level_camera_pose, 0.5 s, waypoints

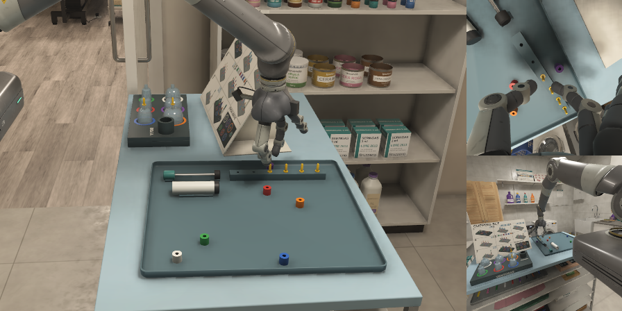R 112 626 1221, 5 100 7, 50 -9 86, 25, tips 0 -25 176, 30 125 157, 0 23 178, -30 125 157. Base. Camera 703, 1 46 89, 100 -3 0
R528657555505600507550491586025t500500500i500500500m500500500r500500500 B500500500

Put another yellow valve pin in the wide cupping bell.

R528659556505600508549491586016t500504500m500495500r500499500
